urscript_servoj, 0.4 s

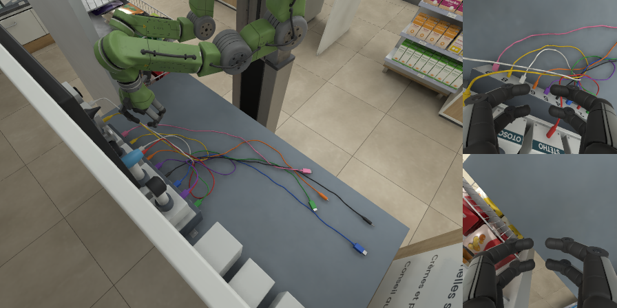R joints 9 -16 13 118 116 152 47, 350 -242 71, 0 0 -100, 50 86 0, 15, tips 19 -16 130, 18 16 130, -18 16 131, -18 -16 131. L joints -18 -12 78 47 119 149 78, 489 65 197, 0 -1 -100, -51 86 -1, 27, tips 18 22 130, 18 -22 130, -18 -22 130, -18 22 130. Torso joints 835. Base. Camera 629 619 821, -35 -38 -85, -74 67 1
servoj([0.1625, -0.2817, 0.2206, 2.0599, 2.0288, 2.6573, 0.8248]) # right
rq_move(224) # right
set_thumb([0.019, -0.016, 0.130]) # right
set_index([0.018, 0.016, 0.130]) # right
set_middle([-0.018, 0.016, 0.131]) # right
set_ring([-0.018, -0.016, 0.131]) # right
servoj([-0.3110, -0.2137, 1.3672, 0.8255, 2.0827, 2.5999, 1.3556]) # left
rq_move(200) # left
set_thumb([0.018, 0.022, 0.130]) # left
set_index([0.018, -0.022, 0.130]) # left
set_middle([-0.018, -0.022, 0.130]) # left
set_ring([-0.018, 0.022, 0.130]) # left
set_torso([0.835])
set_base([0.000, 0.000, 0.0000])

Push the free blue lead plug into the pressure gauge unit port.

servoj([0.1611, -0.2792, 0.2191, 2.0615, 2.0211, 2.6643, 0.8191]) # right
set_index([0.018, 0.015, 0.130]) # right
servoj([-0.0785, -0.4002, 1.4763, 0.9095, 2.0438, 2.6417, 1.2868]) # left
set_base([0.000, 0.000, 0.0001])
